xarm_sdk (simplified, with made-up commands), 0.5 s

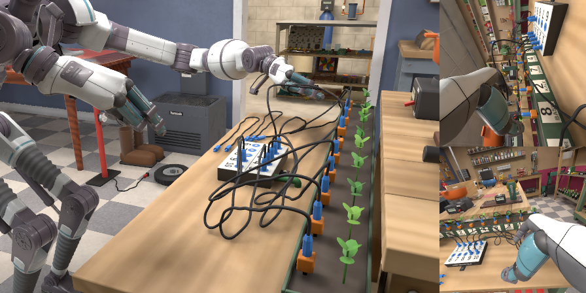R 702 -296 196, 17 62 -76, 97 -25 1, 50, tips 21 9 154, 21 106 155, 9 55 93. L 946 234 143, 92 1 -40, -13 95 -27, 50, tips 22 -10 153, 21 -106 155, 8 -54 93. Base. Camera 1084 -857 409, -35 86 -37, 93 37 0
right.set_servo_cartesian([702.1, -296.2, 196.0, 179.3, -40.3, 75.9])
right.set_gripper_position(360)
right.move_thumb(21.4, 9.4, 153.6)
right.move_index(21.4, 106.0, 154.8)
right.move_middle(8.6, 54.5, 92.9)
left.set_servo_cartesian([946.2, 233.7, 143.5, -145.7, 60.9, -141.4])
left.set_gripper_position(355)
left.move_thumb(21.7, -10.0, 153.1)
left.move_index(21.0, -106.2, 154.6)
left.move_middle(8.5, -54.1, 92.7)
base.move(0.0, 0.0, 0.0)

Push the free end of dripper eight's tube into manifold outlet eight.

right.set_servo_cartesian([702.1, -296.3, 196.0, 179.3, -40.3, 75.9])
right.set_gripper_position(357)
right.move_thumb(21.9, 9.0, 153.2)
right.move_middle(8.6, 54.6, 92.3)
left.set_servo_cartesian([937.4, 228.7, 142.2, -139.9, 53.8, -128.8])
left.set_gripper_position(358)
left.move_thumb(21.7, -9.9, 153.1)
left.move_index(20.8, -106.1, 154.6)
left.move_middle(8.5, -54.2, 92.5)
base.move(-0.1, 0.0, 0.0)
